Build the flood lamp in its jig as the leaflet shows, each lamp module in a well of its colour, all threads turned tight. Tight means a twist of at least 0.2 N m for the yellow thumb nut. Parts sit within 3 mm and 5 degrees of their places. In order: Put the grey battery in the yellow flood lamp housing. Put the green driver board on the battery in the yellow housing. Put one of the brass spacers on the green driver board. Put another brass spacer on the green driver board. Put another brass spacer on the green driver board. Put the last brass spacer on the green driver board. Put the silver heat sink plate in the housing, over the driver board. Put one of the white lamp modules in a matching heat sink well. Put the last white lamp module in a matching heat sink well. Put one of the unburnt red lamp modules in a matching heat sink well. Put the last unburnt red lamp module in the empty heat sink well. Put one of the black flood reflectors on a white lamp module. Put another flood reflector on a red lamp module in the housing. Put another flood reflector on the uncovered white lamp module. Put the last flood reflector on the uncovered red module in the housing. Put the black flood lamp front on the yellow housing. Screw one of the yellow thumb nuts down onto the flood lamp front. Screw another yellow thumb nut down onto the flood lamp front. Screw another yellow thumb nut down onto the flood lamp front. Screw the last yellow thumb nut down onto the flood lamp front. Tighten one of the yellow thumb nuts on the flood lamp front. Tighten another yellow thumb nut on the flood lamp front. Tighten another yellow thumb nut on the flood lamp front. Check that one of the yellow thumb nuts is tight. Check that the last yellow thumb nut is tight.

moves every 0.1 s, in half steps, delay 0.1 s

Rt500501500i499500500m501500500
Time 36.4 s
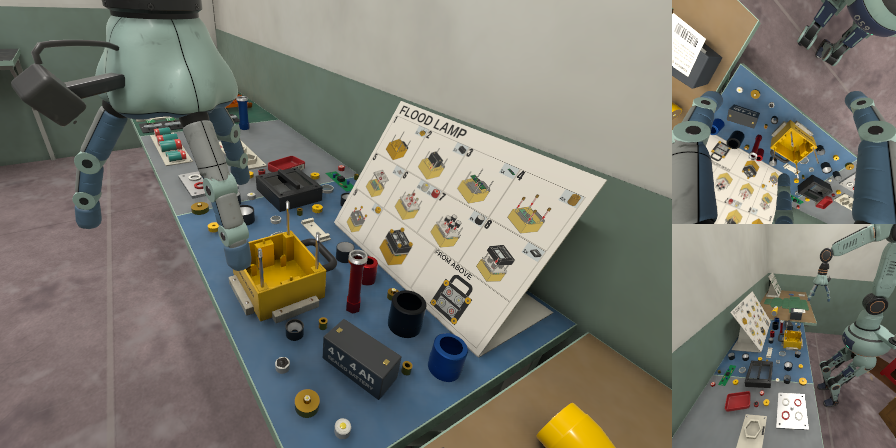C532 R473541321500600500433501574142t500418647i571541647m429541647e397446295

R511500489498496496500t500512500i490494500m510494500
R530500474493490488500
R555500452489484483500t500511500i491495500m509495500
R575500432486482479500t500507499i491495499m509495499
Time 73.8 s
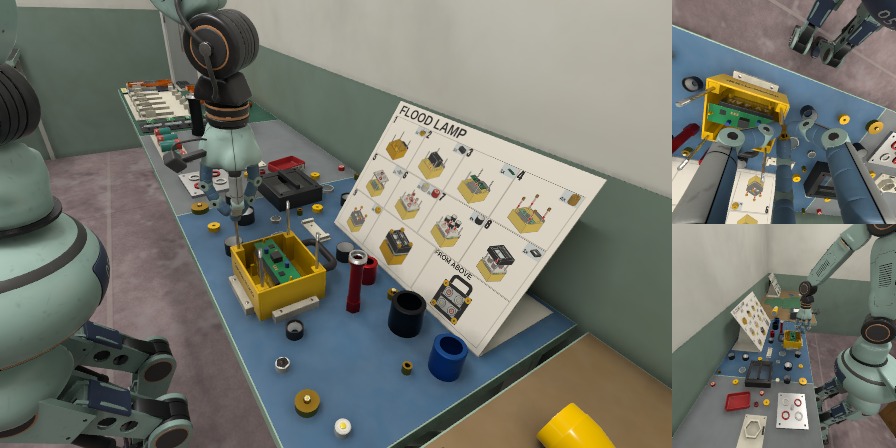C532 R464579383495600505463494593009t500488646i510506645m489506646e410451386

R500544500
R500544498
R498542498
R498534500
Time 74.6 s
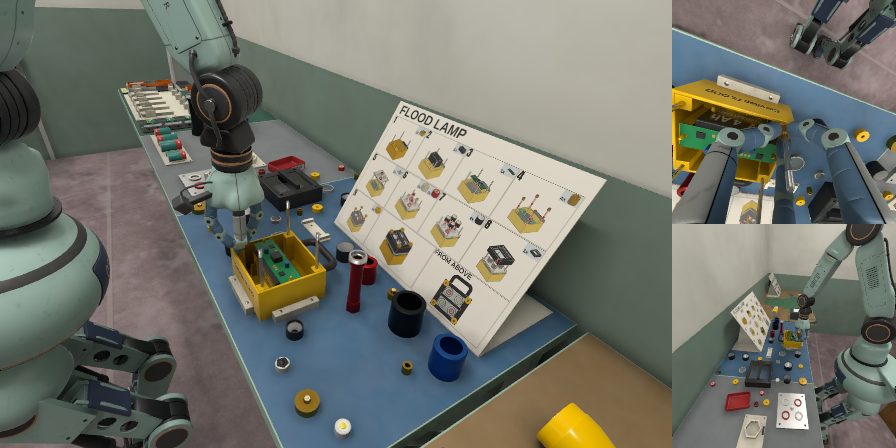C532 R464594383495600505463494593008t500489645i510506645m489506646e423457386

R500500500t500506497i492496496m511494494
Rt500502499i497499499m504498498
R500498500t500499500i501501500m499501500
R500494500t500497500i503502500m497502500
R500474500t500496500i504502500m497502500
R500452500
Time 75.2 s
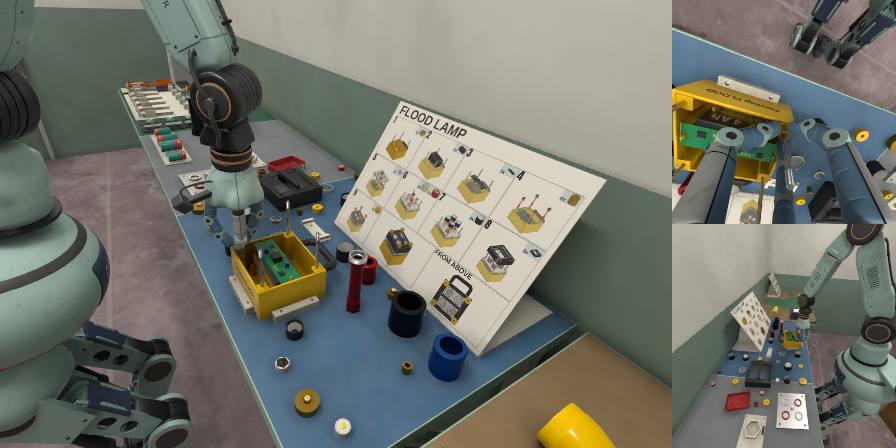C532 R464593383495600505463494593012t500487646i512507646m487507646e423456386

R500430500m498501500
R506422498t500498500i502501500m498501500
R525436484500498500500
R546458469498496500500t500498501i501501501
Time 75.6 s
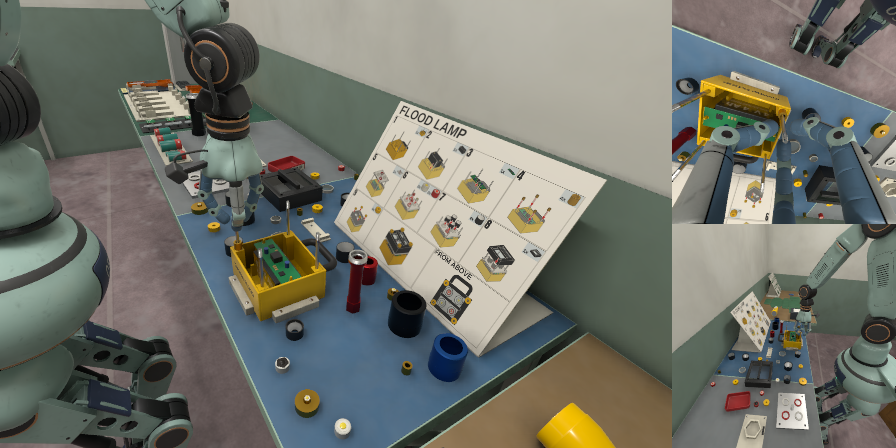C532 R464580383495600505463494593019t500483646i515509646m485509646e411451386

R573472453498496498500
R594480439498494498500
R603488432498494498500
R607494428498494498500
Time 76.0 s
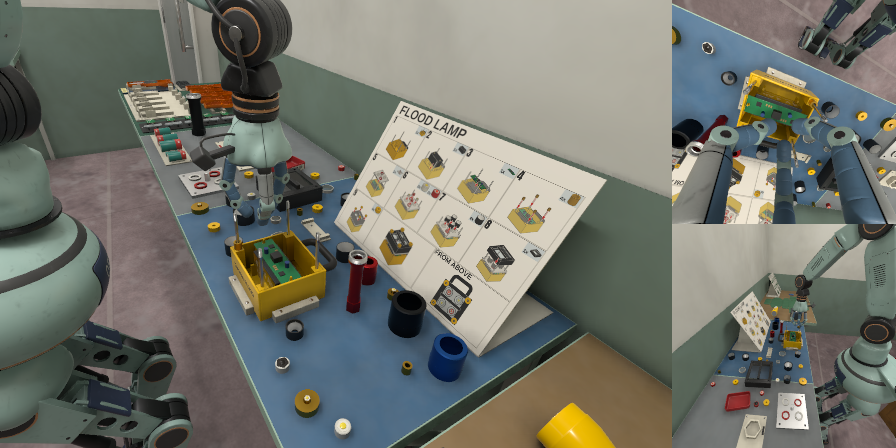C532 R479572373496600504460495591022t500481647i516510647m484509646e417453383

R607502428498492496500
R607512428498492496500
R603530430498494496500
R601548434498494496500
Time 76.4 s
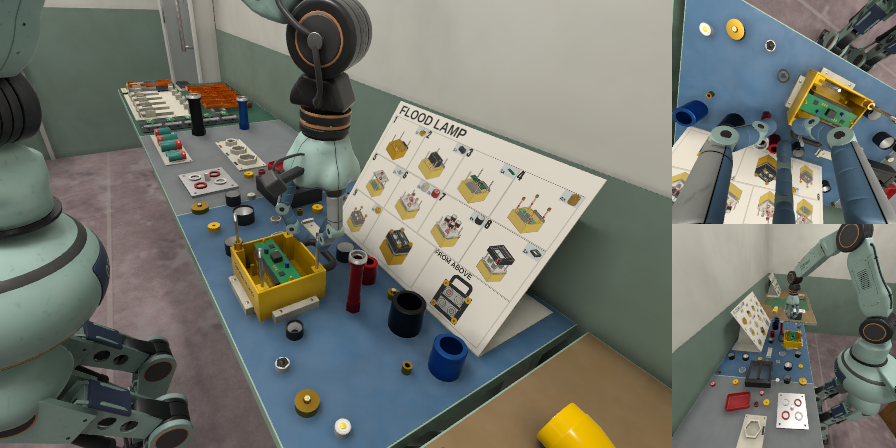C532 R502572357497600502455497589022t500481647i516510647m484509646e434463376

R592566441498494496500
R582582446498494496500
R573588451498494496500
R561586459498494496500
